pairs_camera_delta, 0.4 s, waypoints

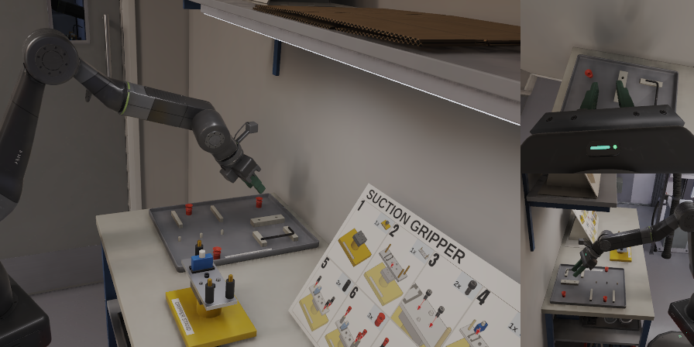R -13 31 1334, 45 57 68, 64 32 -70, 33. Base. Camera 644, 6 -92 -38

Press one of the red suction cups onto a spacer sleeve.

position x=+11 y=-2 z=+83 rotation rx=+1.0 ry=-5.1 rz=-2.9 | base forward=+0 left=+0 turn_left=+0.0
